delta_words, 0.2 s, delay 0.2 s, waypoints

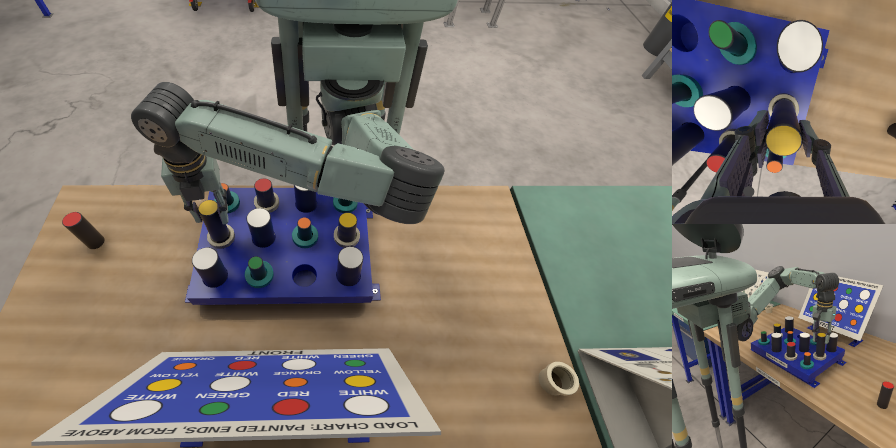R -235 608 417, 0 100 0, -98 0 -20, 39. Base. Camera 770, 3 84 54, 100 -3 0

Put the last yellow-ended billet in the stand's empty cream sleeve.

R down 20 tipaway 0 close 9 B500500500
